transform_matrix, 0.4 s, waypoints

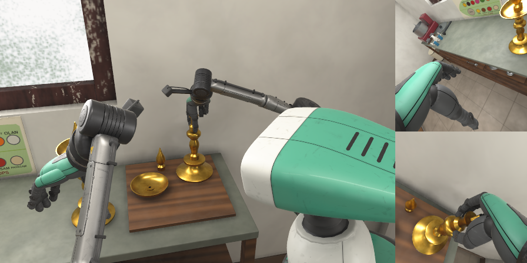R 528 -465 988, -1 0 -100, 48 -88 -1, 26, tips 13 26 124, 24 67 125, 7 68 125, -10 40 62, -21 39 56. L 520 134 1137, 0 0 -100, -100 0 0, 96, tips 15 12 123, 21 -106 124, 4 -106 125, -13 -107 122, -28 -104 102. Base. Camera 144 514 1568, 31 -81 -50, -94 -35 -1
right matrix: 0.876 0.483 -0.009 0.528 0.483 -0.876 0.004 -0.465 -0.006 -0.008 -1.000 0.988; gripper: 0.026; thumb: 0.013 0.026 0.124; index: 0.024 0.067 0.125; middle: 0.007 0.068 0.125; ring: -0.010 0.040 0.062; little: -0.021 0.039 0.056
left matrix: 0.000 -1.000 -0.001 0.520 -1.000 0.000 0.004 0.134 -0.004 0.001 -1.000 1.137; gripper: 0.096; thumb: 0.015 0.012 0.123; index: 0.021 -0.106 0.124; middle: 0.004 -0.106 0.125; ring: -0.013 -0.107 0.122; little: -0.028 -0.104 0.102
base: 0.000 0.000 0.000

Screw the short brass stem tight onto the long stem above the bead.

right matrix: 0.393 0.920 -0.017 0.528 0.920 -0.393 -0.006 -0.465 -0.012 -0.013 -1.000 0.988; gripper: 0.031; thumb: 0.013 0.024 0.124; index: 0.024 0.070 0.125; middle: 0.007 0.071 0.125
left matrix: -0.001 -1.000 -0.001 0.520 -1.000 0.001 0.003 0.133 -0.003 0.001 -1.000 1.137
